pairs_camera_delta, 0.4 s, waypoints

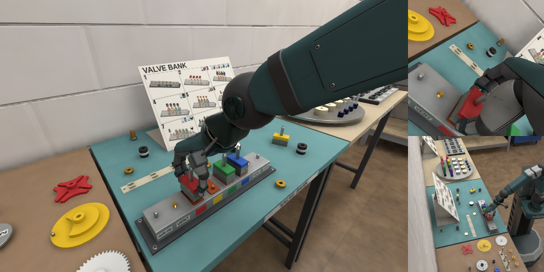R -28 102 416, -2 89 45, -65 -35 67, 46, tips 16 15 124, 22 75 125, 4 75 125. Base. Camera 360, -2 -88 -47

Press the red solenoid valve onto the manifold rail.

position x=+0 y=+14 z=+7 rotation rx=-0.1 ry=+0.1 rz=-0.1 grip=-15 thumb thumb_x=+3 thumb_y=+38 thumb_z=-11 index index_x=-1 index_y=-25 index_z=-7 middle middle_x=+0 middle_y=-14 middle_z=-4 | base forward=+0 left=+0 turn_left=+0.0
